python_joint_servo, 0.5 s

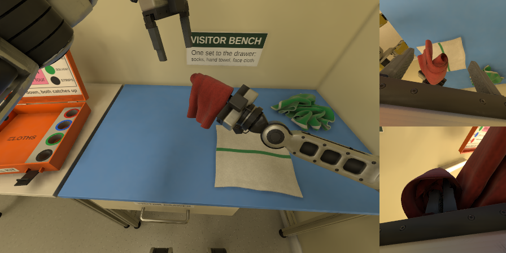R joints 40 51 -64 116 91 15 119, 483 -51 1049, 64 75 19, -63 65 -44, 4. L joints 101 2 -71 35 96 -110 92, 549 37 1132, -15 -21 -97, 80 -59 0, 100. Torso joints 423. Base. Head 0 48. Camera 119 0 1294, 67 0 -74, 0 -100 0
right.servo_j([0.690, 0.891, -1.118, 2.025, 1.586, 0.261, 2.070])
right.gripper.move(0.004)
left.servo_j([1.760, 0.030, -1.240, 0.607, 1.677, -1.919, 1.607])
left.gripper.move(0.100)
torso.move(0.423)
base.move(0.000, 0.000, 0.000)
head.move(0.000, 0.837)

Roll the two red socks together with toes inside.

right.servo_j([0.730, 0.917, -1.116, 2.082, 2.258, 0.209, 2.386])
right.gripper.move(0.000)
